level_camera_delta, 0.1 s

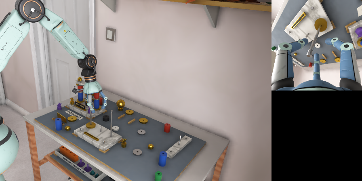R -175 610 1104, 19 97 -15, 25 10 96, 56, tips 0 -35 146, 31 18 146, -32 18 147. Base. Camera 754, 3 41 91, 100 -6 0

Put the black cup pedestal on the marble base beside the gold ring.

R536516533509509507494t500501500i499499500m502499500 B500500500
